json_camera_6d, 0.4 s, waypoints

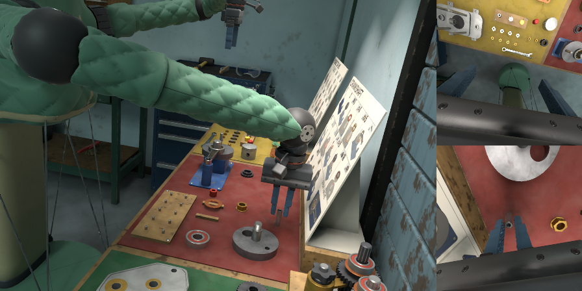R 148 154 881, -11 93 35, -97 -17 16, 18. L 47 -367 1330, -11 93 35, -19 32 -93, 110. Base. Camera 475, 11 -93 -35
{"right": {"position": [0.148, 0.154, 0.881], "rotation": [-0.209, 0.319, -0.924, -0.972, -0.171, 0.160], "gripper": 0.018}, "left": {"position": [0.047, -0.367, 1.330], "rotation": [0.975, 0.167, -0.146, -0.195, 0.324, -0.926], "gripper": 0.110}, "base": [0.000, 0.000, 0.000]}

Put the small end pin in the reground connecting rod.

{"right": {"position": [0.146, 0.149, 0.881], "rotation": [-0.209, 0.313, -0.927, -0.971, -0.175, 0.160], "gripper": 0.008}, "left": {"position": [0.047, -0.367, 1.330], "rotation": [0.975, 0.166, -0.147, -0.195, 0.323, -0.926], "gripper": 0.110}, "base": [0.000, 0.001, -0.001]}
